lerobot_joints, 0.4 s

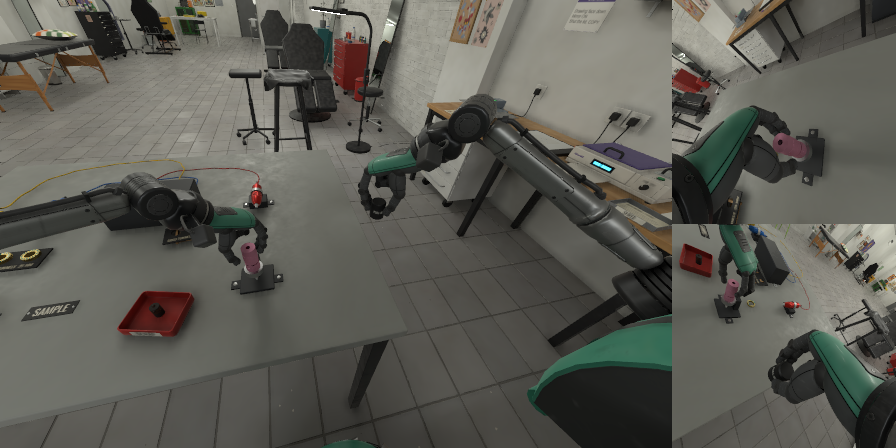R joints 42 66 -19 118 78 -77 2, 479 -254 996, 0 -1 -100, 82 58 0, 23, tips 15 27 124, 24 65 125, 6 66 125, -10 43 56, -22 42 51. L joints 97 38 -99 96 90 -44 -3, 528 22 889, -1 1 -100, -50 87 1, 38, tips 15 -21 124, 24 -74 125, 6 -75 125, -10 -40 61, -22 -40 56. Torso joints 234. Base. Head -20 34. Camera 143 -29 1293, 69 -28 -67, -33 -94 5
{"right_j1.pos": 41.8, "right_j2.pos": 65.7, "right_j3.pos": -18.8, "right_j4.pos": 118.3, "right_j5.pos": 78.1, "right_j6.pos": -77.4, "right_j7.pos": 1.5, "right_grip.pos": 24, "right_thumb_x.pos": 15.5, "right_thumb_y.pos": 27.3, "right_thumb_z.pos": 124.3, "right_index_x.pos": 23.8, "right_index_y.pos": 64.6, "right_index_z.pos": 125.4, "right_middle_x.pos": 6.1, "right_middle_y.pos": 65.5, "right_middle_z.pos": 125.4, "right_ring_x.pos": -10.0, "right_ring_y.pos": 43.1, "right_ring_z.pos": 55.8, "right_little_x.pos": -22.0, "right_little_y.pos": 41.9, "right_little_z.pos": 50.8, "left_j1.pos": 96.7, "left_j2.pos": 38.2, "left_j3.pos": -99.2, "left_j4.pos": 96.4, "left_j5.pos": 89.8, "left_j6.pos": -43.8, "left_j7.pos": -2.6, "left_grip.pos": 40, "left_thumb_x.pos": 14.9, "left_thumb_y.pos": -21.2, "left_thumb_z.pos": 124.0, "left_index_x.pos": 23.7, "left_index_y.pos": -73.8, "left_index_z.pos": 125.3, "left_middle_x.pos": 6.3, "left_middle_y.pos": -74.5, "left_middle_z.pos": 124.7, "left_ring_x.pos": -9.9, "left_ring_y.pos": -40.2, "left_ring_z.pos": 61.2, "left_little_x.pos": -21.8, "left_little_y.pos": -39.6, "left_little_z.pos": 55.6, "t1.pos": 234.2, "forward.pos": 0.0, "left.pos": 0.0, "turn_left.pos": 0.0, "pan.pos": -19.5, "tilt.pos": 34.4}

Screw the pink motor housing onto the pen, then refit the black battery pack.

{"right_j1.pos": 41.8, "right_j2.pos": 65.7, "right_j3.pos": -18.8, "right_j4.pos": 118.3, "right_j5.pos": 78.1, "right_j6.pos": -77.4, "right_j7.pos": 1.5, "right_grip.pos": 8, "right_thumb_x.pos": 16.0, "right_thumb_y.pos": 40.4, "right_thumb_z.pos": 121.1, "right_index_x.pos": 22.7, "right_index_y.pos": 58.6, "right_index_z.pos": 123.8, "right_middle_x.pos": 6.3, "right_middle_y.pos": 57.6, "right_middle_z.pos": 122.2, "right_ring_x.pos": -10.2, "right_ring_y.pos": 43.4, "right_ring_z.pos": 55.7, "right_little_x.pos": -21.6, "right_little_y.pos": 41.9, "right_little_z.pos": 50.7, "left_j1.pos": 99.1, "left_j2.pos": 35.2, "left_j3.pos": -102.2, "left_j4.pos": 106.3, "left_j5.pos": 55.2, "left_j6.pos": -58.2, "left_j7.pos": 63.4, "left_grip.pos": 39, "left_thumb_x.pos": 15.2, "left_thumb_y.pos": -21.5, "left_thumb_z.pos": 124.1, "left_index_x.pos": 23.5, "left_index_y.pos": -73.5, "left_index_z.pos": 125.4, "left_middle_x.pos": 6.3, "left_middle_y.pos": -73.5, "left_middle_z.pos": 124.8, "left_ring_x.pos": -9.8, "left_ring_y.pos": -39.0, "left_ring_z.pos": 65.4, "left_little_x.pos": -21.4, "left_little_y.pos": -39.5, "left_little_z.pos": 59.5, "t1.pos": 234.2, "forward.pos": 0.0, "left.pos": -0.1, "turn_left.pos": 0.0, "pan.pos": -19.5, "tilt.pos": 34.4}
